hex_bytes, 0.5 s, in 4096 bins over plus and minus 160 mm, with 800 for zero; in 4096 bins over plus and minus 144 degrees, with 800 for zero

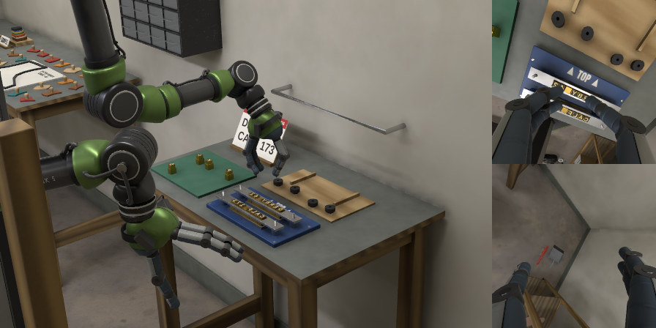R -99 659 1032, 67 74 -8, 74 -67 -9, 126, tips 0 -75 146, 12 74 147, -12 74 147. L 18 778 1704, 0 100 0, 85 0 -53, 33, tips 0 26 145, 12 -24 147, -12 -24 147. Base. Camera 888, -2 41 91, 100 4 0

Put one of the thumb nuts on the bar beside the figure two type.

806801800800800800000800800800800800800800800800C7168B98A7FF7FE791BCA800800800800800800800800800800800800
